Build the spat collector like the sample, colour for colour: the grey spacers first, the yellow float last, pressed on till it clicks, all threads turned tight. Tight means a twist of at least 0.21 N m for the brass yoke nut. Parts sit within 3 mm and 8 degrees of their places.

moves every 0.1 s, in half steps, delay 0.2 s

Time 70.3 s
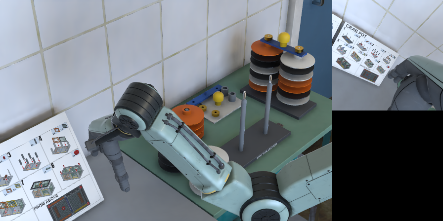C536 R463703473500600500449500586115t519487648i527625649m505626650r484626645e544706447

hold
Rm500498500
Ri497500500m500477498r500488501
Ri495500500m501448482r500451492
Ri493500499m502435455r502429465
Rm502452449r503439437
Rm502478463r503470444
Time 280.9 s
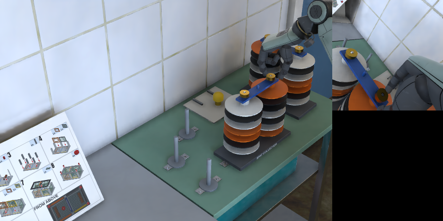C536 R582740626500600500409500541016t519532649i520581650m508552589r487548580e640729552

R431498474t500499500
R441500435
R492500436t508505500
R540500466t512515500
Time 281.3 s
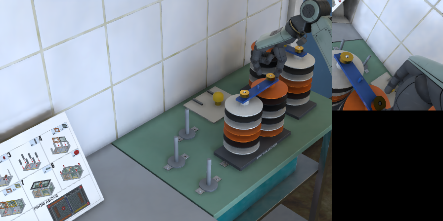C536 R572740622501600499409501541029t510519649i520581650m508552589r487548580e638729552

R562500522t504507499
R556502565t500501500
R509502565
R459502531i500490498
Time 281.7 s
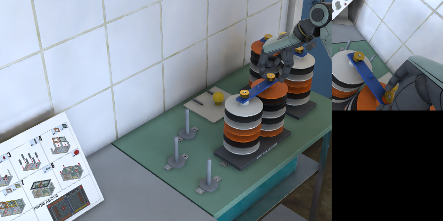C536 R581740624499600500409499540018t521533649i520588651m508552589r487548580e641729550

R436498474i500498499
R442498431
R491498435
R539498468t511515499
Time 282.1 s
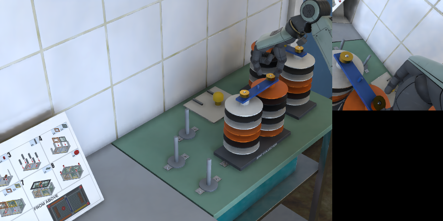C536 R572741622501600499409501541028t511519649i520580650m508552589r487548580e638729552

R562502524t503506499
R558502566t500501500
R510502563
R459500529i500491499
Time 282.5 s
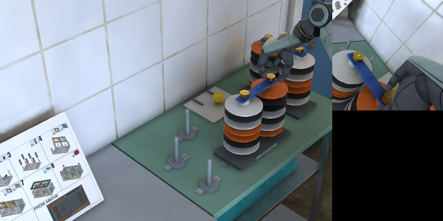C536 R581740624499600500409499541018t521533649i520588651m508552589r487548580e641729550

R434498473i500498500
R442498434
R492498436
R541500469t511515499
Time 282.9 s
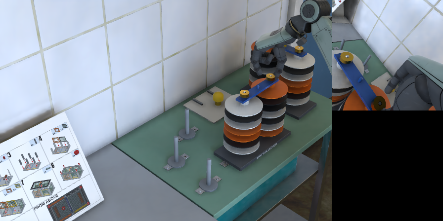C536 R572740622501600499409501541028t511519650i520580650m508552589r487548580e638729552

R562502524t503506499
R555502567t500501499
R509502565t499499500
R460500530i500491499
